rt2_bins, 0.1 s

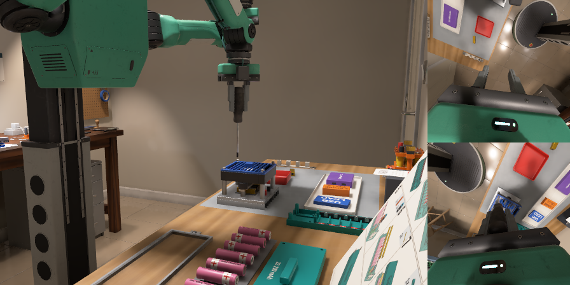R 481 120 249, -1 0 -100, 76 65 -1, 29. L 405 337 441, 0 -1 -100, -96 -28 0, 45. Base. Camera 877 -852 309, -43 89 -15, 90 44 -1

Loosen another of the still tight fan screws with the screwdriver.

0 128 128 128 128 128 128 255 128 128 128 128 128 128 150 128 128 128
